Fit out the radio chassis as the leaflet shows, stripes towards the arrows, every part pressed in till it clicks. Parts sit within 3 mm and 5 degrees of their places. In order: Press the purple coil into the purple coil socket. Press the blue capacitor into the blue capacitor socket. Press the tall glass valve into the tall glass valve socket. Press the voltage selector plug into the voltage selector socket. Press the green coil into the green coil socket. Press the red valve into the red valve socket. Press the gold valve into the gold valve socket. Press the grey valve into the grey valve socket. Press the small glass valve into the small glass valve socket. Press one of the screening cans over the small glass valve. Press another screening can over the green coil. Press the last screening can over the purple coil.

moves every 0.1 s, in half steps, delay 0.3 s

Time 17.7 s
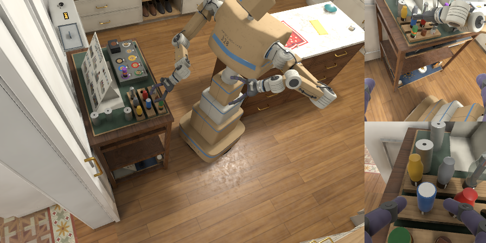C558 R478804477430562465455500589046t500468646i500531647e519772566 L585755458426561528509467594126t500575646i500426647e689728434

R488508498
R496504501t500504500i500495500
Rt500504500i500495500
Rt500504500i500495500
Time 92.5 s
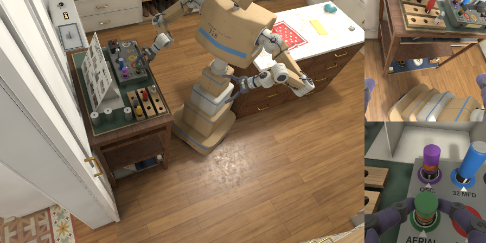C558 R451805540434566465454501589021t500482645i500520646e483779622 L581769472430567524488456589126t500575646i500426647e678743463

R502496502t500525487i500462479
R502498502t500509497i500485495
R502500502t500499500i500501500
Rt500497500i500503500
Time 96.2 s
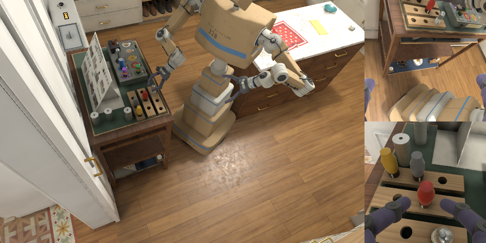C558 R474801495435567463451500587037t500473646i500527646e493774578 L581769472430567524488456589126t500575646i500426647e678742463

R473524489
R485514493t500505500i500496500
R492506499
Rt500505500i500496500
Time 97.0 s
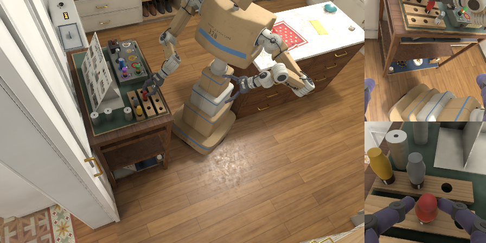C558 R466808490436567463450500587026t500480646i500522646e498778577 L581769472430567524488456589126t500575646i500426647e678742463

Rt500506498i500490497
Rt500519491i500471487
Rt500530482i500456472
Rt500532480i500453468
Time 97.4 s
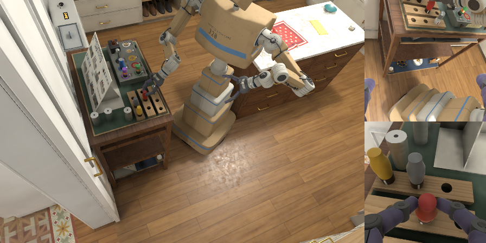C558 R466808490436567463450500587020t500484646i500520647e498778578 L581769472430567524488456589126t500575646i500426647e678742463

Rt500532480i500453468
hold
R499494504
R497494504
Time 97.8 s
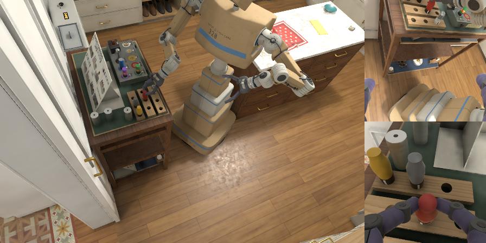C558 R466808490436567463450500587016t500486645i500519646e498778578 L581769472430567524488456589126t500575646i500426647e678742463

hold
hold
hold
R501476504
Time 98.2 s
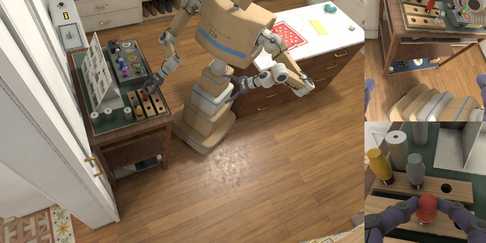C558 R466808490436567463450500587016t500486645i500519646e498778578 L581769472430567524488456589126t500575646i500426647e678742463

R501452504
R499424506
R496404513500498500500
R491398529500496500500
R483400548500494500500
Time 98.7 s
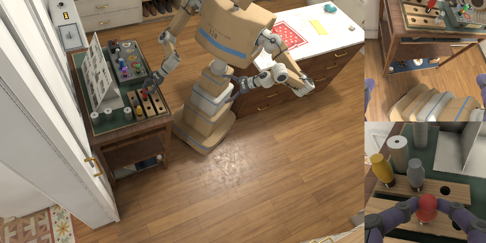C558 R466803490436567463450500587016t500486645i500519646e496777577 L581769472430567524488456589126t500575646i500426647e678742463

R475414571500490500500
R470434588502488500500
R466460600502486500500
R463478607502484500500
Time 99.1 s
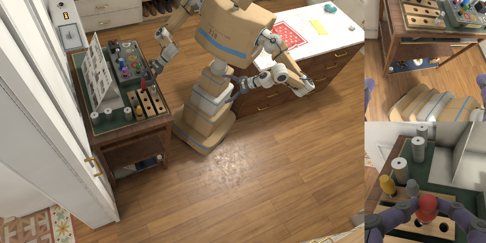C558 R464781497437567460447501585016t500486645i500519646e487771581 L581769472430567524488456589126t500575646i500426647e678742463

R463492609500484500500
R462498613500484500500
R462502613502486500500
R460506611502486500500
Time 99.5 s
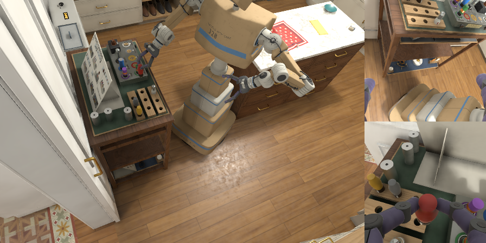C558 R457773518442567453437500578016t500486645i500519646e486779597 L581769472430567524488456589126t500575646i500426647e678742463

R461518609502486500500
R464534601502486502500
R470556588502488502500t500531482i500452467
R478574567502492500500
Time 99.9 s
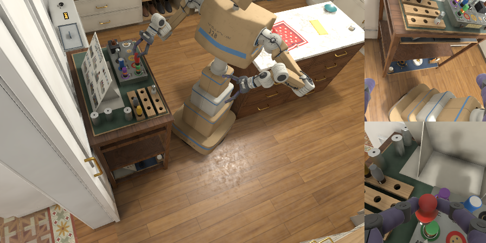C558 R449774540449567446428501570016t500486645i500519646e494789606 L581769472430567524488456589126t500575646i500426647e678742463

R487572540
R495558519e539516487
R499534508
hold
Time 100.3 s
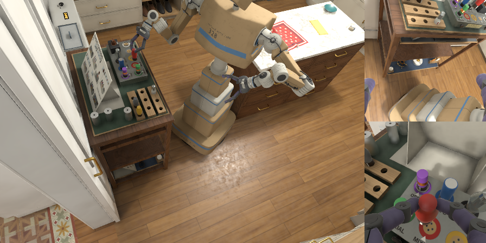C558 R444787556454566441422501563016t500486645i500519646e507796605 L581769472430567524488456589126t500575646i500426647e678742463

hold
hold
hold
hold
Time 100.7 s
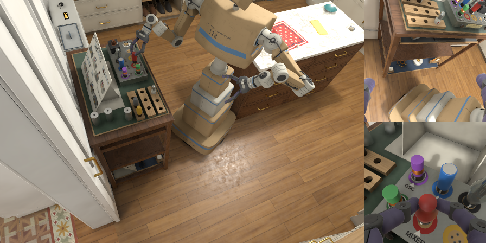C558 R444793557453567442423501563016t500486645i500519646e510797604 L581769472430567524488456589126t500575646i500426647e678743463

R500498502
hold
hold
R502498502
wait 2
R502508502502500502500
R504516503503502505500
R504516503
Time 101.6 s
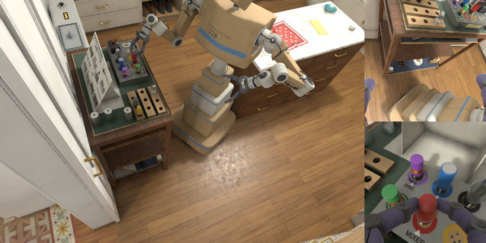C558 R444793557453567442423500564016t500486645i500519646e510797604 L581769472430567524488456589126t500575646i500426647e678743463

R504510503
R502510502
R500512502
R500512502
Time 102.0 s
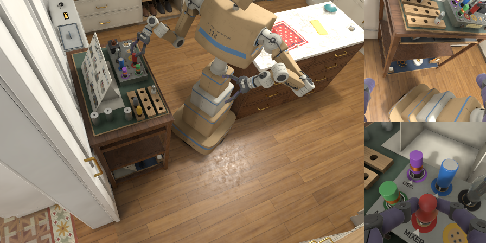C558 R444796557451567444423498564016t500486645i500519646e514798603 L581769472430567524488456589126t500575646i500426647e678743463

R500512502
R500510502
hold
hold
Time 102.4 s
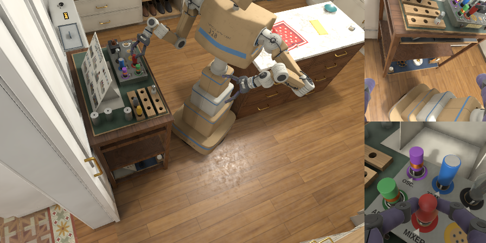C558 R444798557451567444423498564016t500486645i500519646e516798601 L581769472430567524488456589126t500575646i500426647e678742463

R500512502
R500520502
R502522502e524496466
R500520502t500532480i500453468e524496468
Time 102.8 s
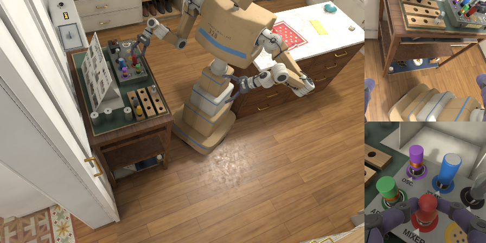C558 R444799557451566444423498564016t500486645i500519646e517798599 L581769472430567524488456589126t500575646i500426647e678743463

Re514498480
hold
hold
R500506502t500524487i500462479
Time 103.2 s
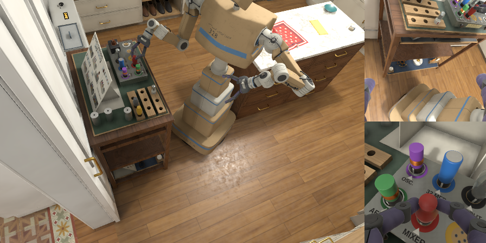C558 R444801557450566444423497564016t500487645i500519646e520798594 L581769472430567524488456589126t500575646i500426647e678743463

R500500502t500509496i500485495
Rt500499500i500501500
Rt500497500i500503500
R502500502t500496500i500504500
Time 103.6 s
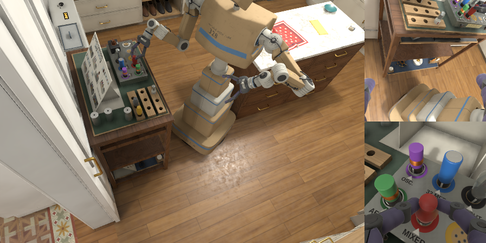C558 R444801557450566444424497564016t500487645i500519646e520798595 L581769472430567524488456589126t500575646i500426647e678743462

Rt500491500i500506500
Rt500491501
Rt500495501i500501500
R502494502
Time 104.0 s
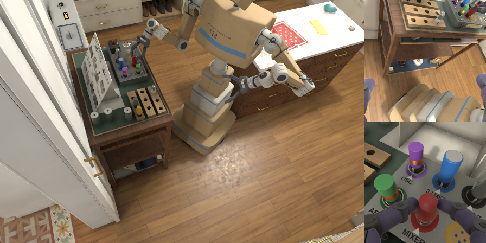C558 R444801557451567444423498564023t500483645i500523646e520798596 L581769472430567524488456589126t500575646i500426647e678743463

R503476494
R504460487
R502466490e489498502
Re523498461
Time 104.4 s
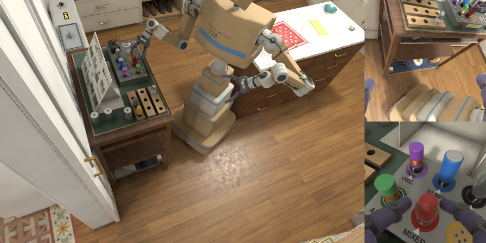C558 R444800557451567444423498564034t500475646i500526646e519798598 L581769472430567524488456589126t500575646i500426647e678742463

Re538494444
Re538490446
Re536488447
R503494492498500500500t500498500i500501500e528488456
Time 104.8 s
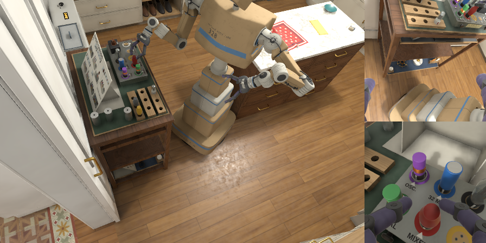C558 R444795555451567444423498564034t500475646i500526646e520798594 L581769472430567524488456589126t500575646i500426647e678743463

R512476455498498502500e506496487
R520466422498498502500e490504512
R525474403498498502500
R528484397496496501500
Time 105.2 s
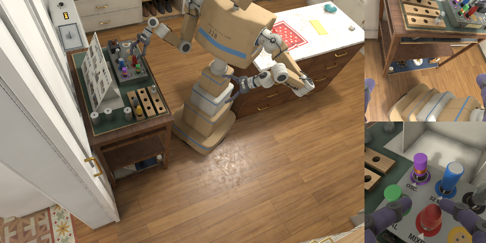C558 R445794553452567443423499564035t500474646i500526646e525796587 L581769472430567524488456589126t500575646i500426647e678742463

R529492393
R529494393496496501500
R529496391496494501500
R529498391496494501500
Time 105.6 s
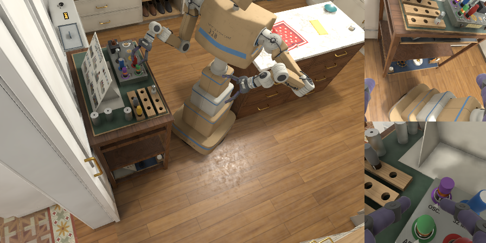C558 R450790532452566442422499563037t500473646i500526646e520796591 L581769472430567524488456589126t500575646i500426647e678743463

R529498393496496501500
R529498391496496501500
R529498393496496501500
R531498394496496501500
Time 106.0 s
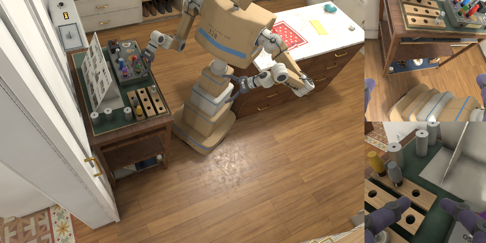C558 R456790508453564440420499560037t500473646i500526646e513792586 L581769472430567524488456589126t500575646i500426647e678743463

R528496397496496501500
R524496409496496501500
R520498430
R515498452498498500500
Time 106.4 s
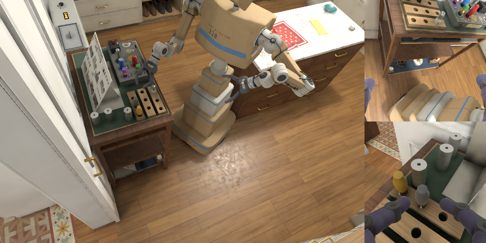C558 R461790484454563437419499559037t500473646i500526646e514784572 L581769472430567524488456589126t500575646i500426647e678743463

R506498479
hold
hold
hold
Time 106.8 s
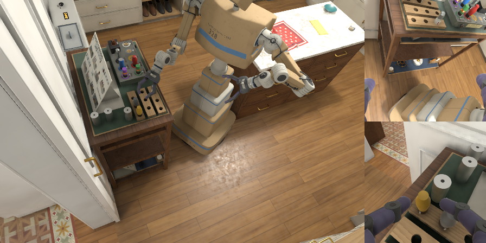C558 R465789471455562436418500557037t500473646i500526646e516779566 L581769472430567524488456589126t500575646i500426647e678743463

hold
hold
hold
hold
R494512497500502500500
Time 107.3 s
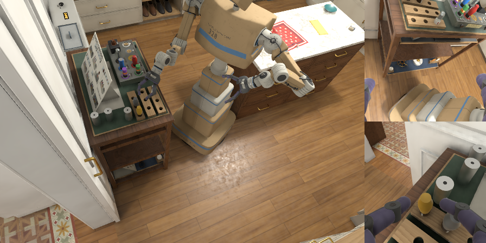C558 R465790470455562435418500557037t500473646i500526646e516778565 L581769472430567524488456589126t500575646i500426647e678743463

R490530488500504500500
R487542481500506502500
R483550479500506502500e496484487
R483552481498506500500e492480486
R483548483498504500500
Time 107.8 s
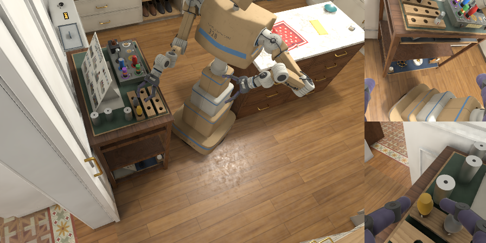C558 R463794468454562436419500559037t500473646i500526646e516778564 L581769472430567524488456589126t500575646i500426647e678743463

R488538488
R492526490t500505500i500496500
R494514497
R498504502500500500500t500505500i500496500
